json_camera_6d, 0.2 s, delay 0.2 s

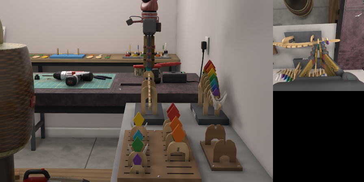R 51 -115 1653, -1 98 19, 2 -19 98, 5. Camera 382, 0 -98 -19
{"arm": {"position": [0.051, -0.115, 1.653], "rotation": [-1.000, -0.008, 0.015, 0.016, -0.193, 0.981], "gripper": 0.005}}

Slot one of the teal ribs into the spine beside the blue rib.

{"arm": {"position": [0.050, -0.106, 1.655], "rotation": [-1.000, -0.010, 0.014, 0.016, -0.200, 0.980], "gripper": 0.000}}
